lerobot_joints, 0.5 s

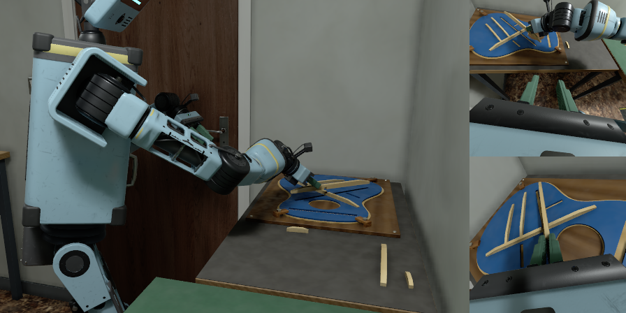R joints 63 11 -61 62 9 -49 -117, 699 -88 924, 81 6 -59, -2 -99 -13, 8. L joints 23 32 -12 137 58 -80 172, 390 137 1060, 47 -66 -59, -82 -57 -1, 36. Torso joints 511. Base. Camera -106 -1243 1360, 39 89 -24, 92 -40 0
{"right_j1.pos": 63.0, "right_j2.pos": 10.8, "right_j3.pos": -61.1, "right_j4.pos": 61.5, "right_j5.pos": 9.1, "right_j6.pos": -49.1, "right_j7.pos": -117.4, "right_grip.pos": 7, "left_j1.pos": 23.2, "left_j2.pos": 31.8, "left_j3.pos": -11.8, "left_j4.pos": 136.9, "left_j5.pos": 58.3, "left_j6.pos": -80.3, "left_j7.pos": 172.0, "left_grip.pos": 33, "t1.pos": 511.4, "forward.pos": 0.0, "left.pos": 0.0, "turn_left.pos": 0.0}

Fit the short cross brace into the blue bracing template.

{"right_j1.pos": 65.6, "right_j2.pos": 6.2, "right_j3.pos": -61.8, "right_j4.pos": 50.5, "right_j5.pos": 11.8, "right_j6.pos": -41.5, "right_j7.pos": -120.8, "right_grip.pos": 0, "left_j1.pos": 23.1, "left_j2.pos": 31.8, "left_j3.pos": -11.8, "left_j4.pos": 136.8, "left_j5.pos": 58.4, "left_j6.pos": -80.2, "left_j7.pos": 171.9, "left_grip.pos": 33, "t1.pos": 511.4, "forward.pos": 0.1, "left.pos": 0.0, "turn_left.pos": 0.0}
